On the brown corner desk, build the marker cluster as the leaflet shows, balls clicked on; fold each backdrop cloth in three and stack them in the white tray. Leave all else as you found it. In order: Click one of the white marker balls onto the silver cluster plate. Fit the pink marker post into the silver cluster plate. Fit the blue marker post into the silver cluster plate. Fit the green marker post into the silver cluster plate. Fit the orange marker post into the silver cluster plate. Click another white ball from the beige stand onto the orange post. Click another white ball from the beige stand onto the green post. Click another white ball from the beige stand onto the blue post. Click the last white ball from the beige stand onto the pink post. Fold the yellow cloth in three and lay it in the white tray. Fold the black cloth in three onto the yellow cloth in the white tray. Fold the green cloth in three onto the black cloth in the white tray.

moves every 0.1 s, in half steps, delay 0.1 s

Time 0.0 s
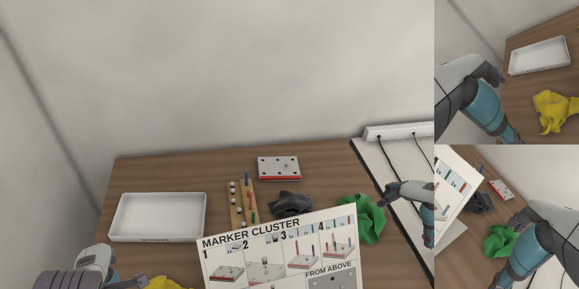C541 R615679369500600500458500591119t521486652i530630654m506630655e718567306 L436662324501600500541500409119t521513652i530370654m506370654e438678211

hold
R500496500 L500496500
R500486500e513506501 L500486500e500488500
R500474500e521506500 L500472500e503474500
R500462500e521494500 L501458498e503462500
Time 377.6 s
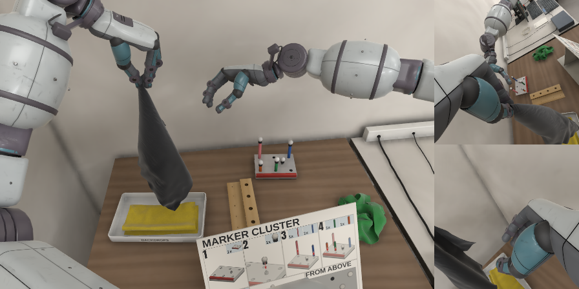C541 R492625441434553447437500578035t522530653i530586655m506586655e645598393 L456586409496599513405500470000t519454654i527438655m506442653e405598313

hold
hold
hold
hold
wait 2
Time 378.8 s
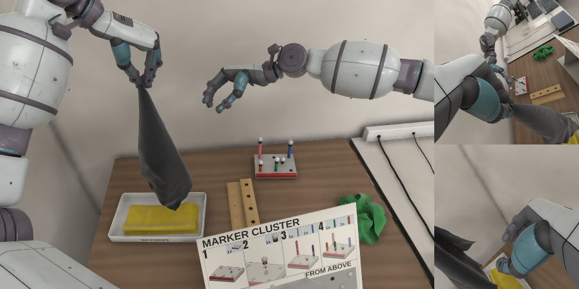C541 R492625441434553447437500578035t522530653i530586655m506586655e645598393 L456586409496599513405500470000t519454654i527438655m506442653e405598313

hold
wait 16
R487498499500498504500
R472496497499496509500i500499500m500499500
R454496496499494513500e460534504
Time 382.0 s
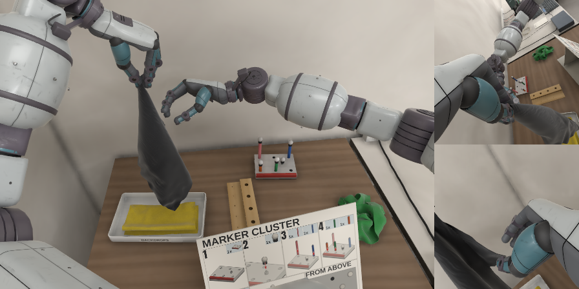C541 R463626431431534436429480567030t522532653i529583655m506583654e617625391 L456586409496599513405500470000t519454654i527438655m506442653e405598313

hold
hold
hold
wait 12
R496502495t500501500i500499500
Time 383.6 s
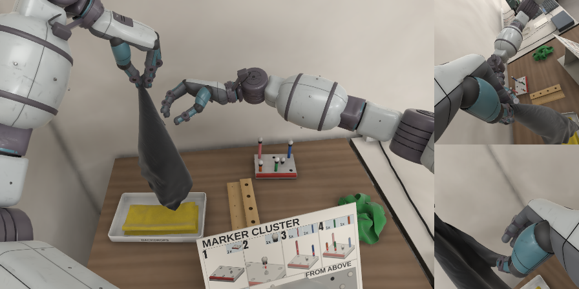C541 R463626431430534437429479567030t522532653i529584655m506583654e617625391 L456586409496599513405500470000t519454654i527438655m506442653e405598313

R490506489t499500500
R484508484t500501500
R479510481t500501500i500499500m500499500
R475510479t500503499i500497499
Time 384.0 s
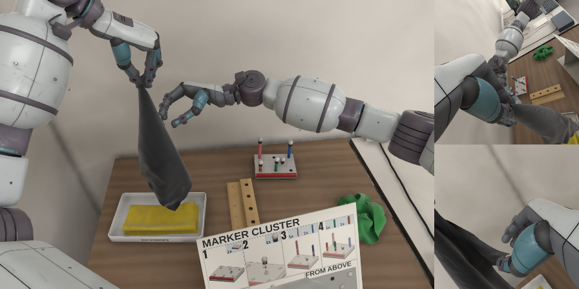C541 R461627429430534436429479567030t521533653i529583655m506583654e616626391 L456586409496599513405500470000t519454654i527438655m506442653e405598313

R477512480t500501500i500499500
R482510483
R487508487
R492504493
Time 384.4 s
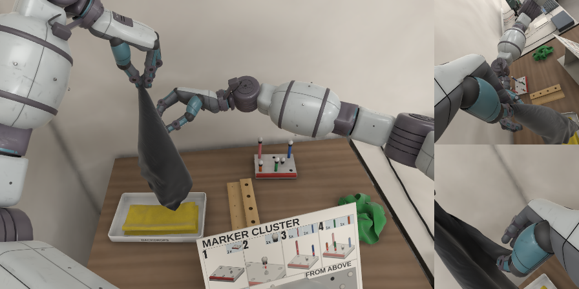C541 R456629425430534436429479567027t521534653i529582655m506582654e614627391 L456586409496599513405500470000t519454654i527438655m506442653e405598313

hold
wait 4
Rt500502500i500497500m500498500
Rt500504500i500494500m500495500
Rt500504500
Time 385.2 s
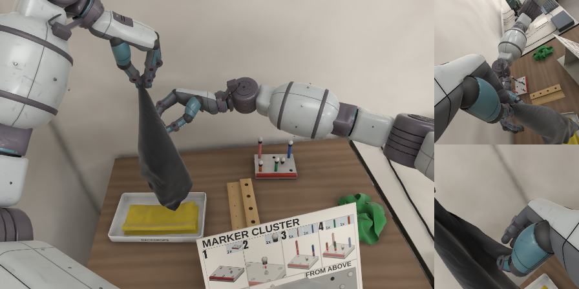C541 R455629424430534437429479567025t521535653i529580655m506581654e613627391 L456586409496599513405500470000t519454654i527438655m506442653e405598313

Rt500504500i500494500m500495500
Rt500504500i500494500m500495500
Rt500504500i500494500m500495500
Rt500504500i500494500m500495500
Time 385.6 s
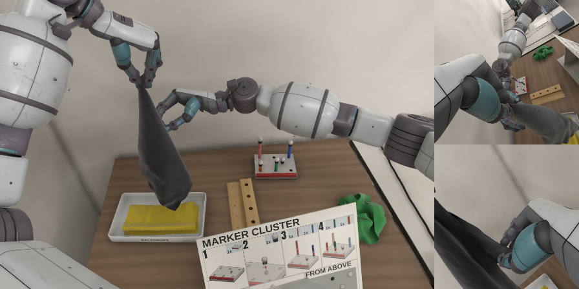C541 R455629424430534437429479567013t522540653i529572655m506574655e613627391 L456586409496599513405500470000t519454654i527438655m506442653e405598313

Rt500504500i500494500m500495500
Rt500504500i500494500m500495500
Rt500504500m500495500
Rt500504500i500496499m500495500
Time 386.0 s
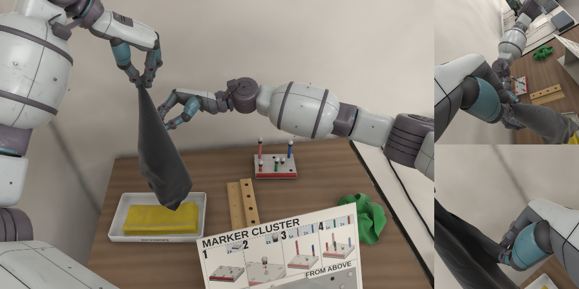C541 R455629424430534437429479567003t522545653i529566655m506569655e613627391 L456586409496599513405500470000t519454654i527438655m506442653e405598313

Rt499505500i500495499m500495500
Rt499506500m500495500
Rm500496500
Rt501510497i500491497m500497498
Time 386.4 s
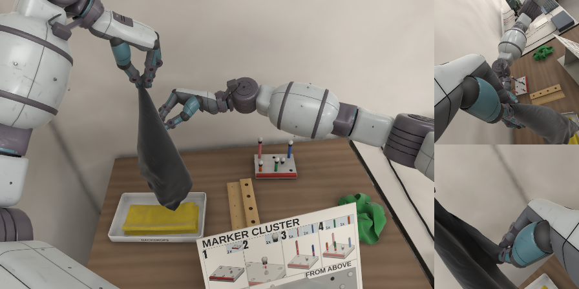C541 R455629424430534437429479567000t521546654i530565656m506562655e613627391 L456586409496599513405500470000t519454654i527438655m506442653e405598313

Rt502520493i499485494m500494496
Rt503528489i499479491m501491495
hold
Ri501479492
hold
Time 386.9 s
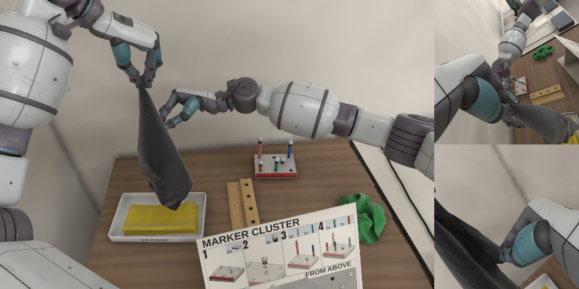C541 R455629424430534437429479567000t520547654i525565655m507560654e613627391 L456586409496599513405500470000t519454654i527438655m506442653e405598313

hold
Rm500494497
hold
hold
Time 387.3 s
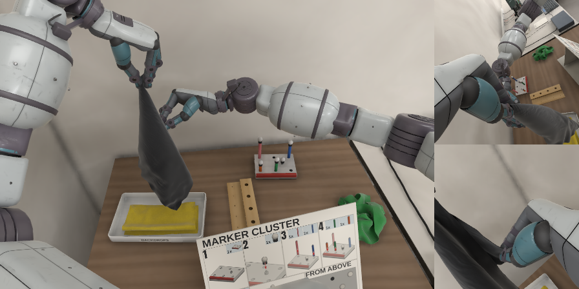C541 R455629424430534437429479567000t520547654i525564655m507559654e613627391 L456586409496599513405500470000t519454654i527438655m506442653e405598313

hold
hold
hold
hold
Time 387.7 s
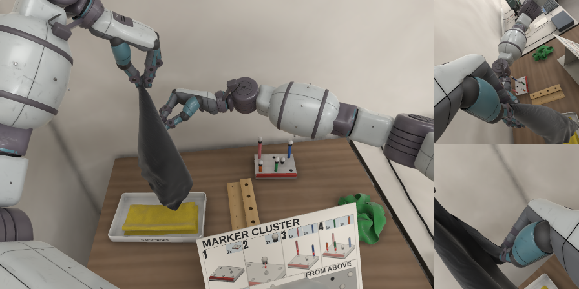C541 R455629424430534437429479567000t520547654i525564655m506559654e613627391 L456586409496599513405500470000t519454654i527438655m506442653e405598313

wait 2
R501502498501502498500 L492500498500496500500
R505502496501504494500e516470512 L486502496500492500500
R507500492502504489500 L480502495500488500500
R507498492503506488500 L478502494499486502500
